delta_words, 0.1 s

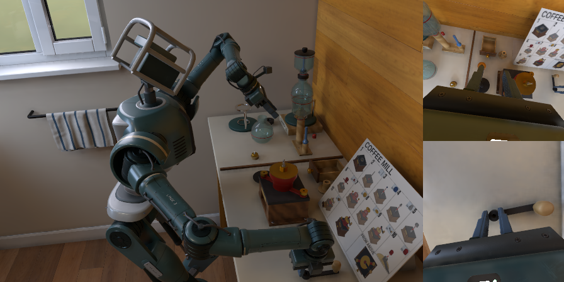R 223 909 787, -4 95 30, 99 0 13, 21. L 191 620 1269, 64 77 0, 0 0 -100, 42. Base. Camera 933, -3 50 87, 100 6 0

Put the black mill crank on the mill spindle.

R up 12 tipaway 0 close 10 L right 0 B500500500
